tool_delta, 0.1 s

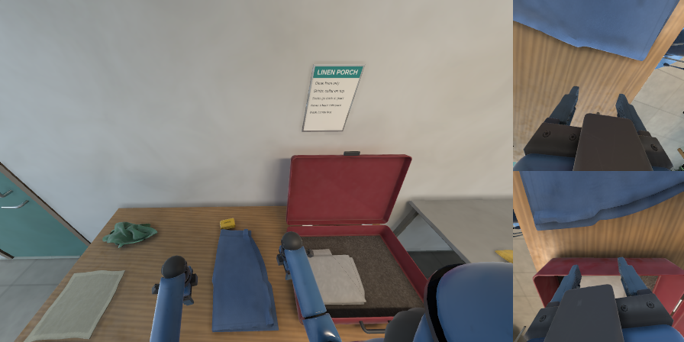R 134 829 345, 0 100 0, -21 0 98, 70. L -276 838 257, 0 100 0, 21 0 -98, 71. Base. Head -12 38. Camera 985, 0 61 79, 100 0 0

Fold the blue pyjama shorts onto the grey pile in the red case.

R499500500500500500500 L501500500500500500500 B523544449 E500500
